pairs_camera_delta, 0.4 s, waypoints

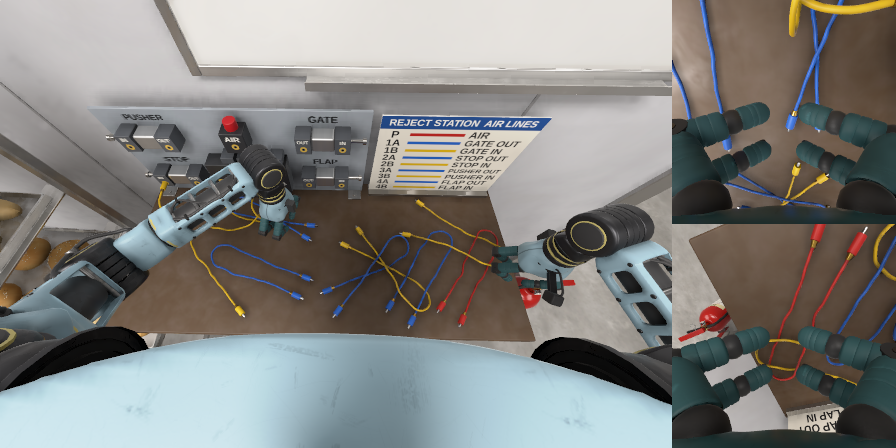R 391 113 557, 0 47 88, -95 -28 15, 20, tips 19 -18 109, 19 18 109, -19 18 109, -19 -18 109. L -140 -1 670, 0 48 88, 32 -83 45, 20, tips 19 18 109, 19 -18 109, -19 -18 109, -19 18 109. Base. Head 1 62. Camera 675, 0 -47 -88

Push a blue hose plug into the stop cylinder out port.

R: position x=+0 y=+0 z=+0 rotation rx=+0.1 ry=+0.0 rz=+0.0 grip=+1 thumb thumb_x=+0 thumb_y=-1 thumb_z=-1 index index_x=+0 index_y=+0 index_z=+0 middle middle_x=+0 middle_y=+0 middle_z=+0 ring ring_x=+0 ring_y=+0 ring_z=+0 | L: position x=+62 y=+30 z=+37 rotation rx=+0.2 ry=+6.9 rz=+12.0 grip=-1 thumb thumb_x=+0 thumb_y=+0 thumb_z=+0 index index_x=+0 index_y=+0 index_z=+0 middle middle_x=+0 middle_y=+0 middle_z=+0 ring ring_x=+0 ring_y=+1 ring_z=+0 | base forward=+0 left=+0 turn_left=+0.0
